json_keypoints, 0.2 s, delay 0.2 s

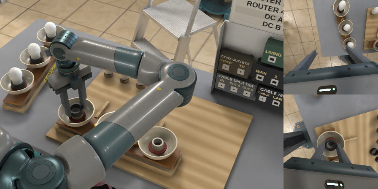R 457 -44 977, 0 0 -100, 90 -43 0, 48. L 564 411 1205, 0 0 -100, 0 -100 0, 128. Base. Camera -264 -633 1917, 65 31 -70, 43 -90 -1
{"right": {"points": [457.1, -43.9, 1097.3, 426.3, -29.0, 977.3, 487.9, -58.2, 977.3]}, "left": {"points": [564.1, 410.9, 1324.8, 564.0, 336.8, 1204.9, 563.9, 484.8, 1204.7]}, "base": [0.0, 0.0, 0.000]}

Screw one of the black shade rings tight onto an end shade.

{"right": {"points": [456.8, -44.5, 1089.2, 432.0, -32.4, 969.2, 481.6, -56.0, 969.1]}, "left": {"points": [564.1, 410.8, 1324.8, 564.0, 336.7, 1204.8, 563.9, 484.7, 1204.7]}, "base": [0.1, -0.1, 0.000]}
